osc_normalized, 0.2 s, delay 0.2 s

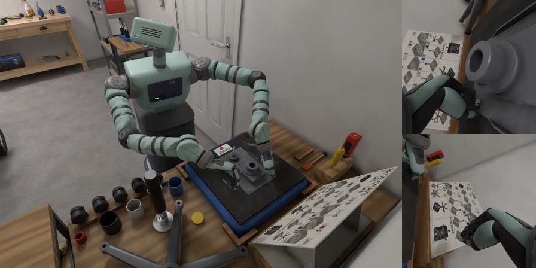R 787 15 244, 57 12 -81, 53 71 47, 0, tips 10 36 103, 18 41 105, 3 42 105. L 714 268 95, 15 34 -93, -90 43 1, 10, tips 12 -24 105, 13 -55 105, 5 -37 62. Base. Camera 1144 -261 839, -70 32 -64, 44 90 -3

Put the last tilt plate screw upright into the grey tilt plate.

[0.000, 0.000, 0.000, 0.000, 0.000, 0.000, 1.00, 0.000, 0.000, 0.000, 0.000, 0.000, 0.000, 0.000, 0.000, 0.000, 0.003, -0.007, -0.018, 0.000, -0.017, 0.000, 0.75, 0.000, 0.000, 0.000, 0.000, 0.000, 0.000, 0.000, 0.000, 0.000, 0.000, 0.000, 0.000]
